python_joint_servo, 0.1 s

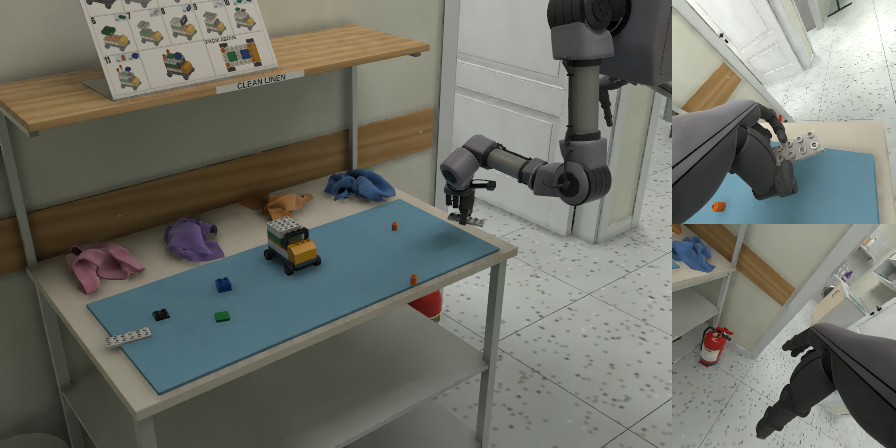R joints -26 19 140 9 -75 15, 329 -311 238, 0 0 -100, 100 0 0, 96, tips 15 -12 123, 26 105 124, 5 106 125, -16 106 122, -40 102 103. L joints -18 4 110 35 -68 -54, 327 200 62, 0 -3 -100, -64 77 -2, 14, tips 15 -25 108, 23 -65 110, 5 -44 65, -12 -41 58, -27 -39 53. Torso joints 603. Base. Camera -891 1529 935, 72 -53 -44, -60 -80 -1
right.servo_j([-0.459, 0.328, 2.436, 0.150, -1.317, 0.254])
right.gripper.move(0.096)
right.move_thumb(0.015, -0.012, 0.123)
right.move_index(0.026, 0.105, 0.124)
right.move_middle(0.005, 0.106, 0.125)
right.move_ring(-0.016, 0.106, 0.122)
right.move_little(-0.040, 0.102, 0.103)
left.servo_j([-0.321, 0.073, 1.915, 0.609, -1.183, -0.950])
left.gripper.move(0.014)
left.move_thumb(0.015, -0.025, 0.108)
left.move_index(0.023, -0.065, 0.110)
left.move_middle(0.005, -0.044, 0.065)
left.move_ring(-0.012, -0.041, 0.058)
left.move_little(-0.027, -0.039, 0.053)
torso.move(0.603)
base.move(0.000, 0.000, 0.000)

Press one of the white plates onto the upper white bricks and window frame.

right.servo_j([-0.458, 0.328, 2.436, 0.150, -1.318, 0.254])
left.servo_j([-0.203, 0.189, 1.893, 0.763, -1.345, -0.990])
left.gripper.move(0.000)
left.move_thumb(0.016, -0.030, 0.106)
left.move_index(0.023, -0.060, 0.108)
left.move_middle(0.005, -0.044, 0.064)
left.move_ring(-0.011, -0.041, 0.057)
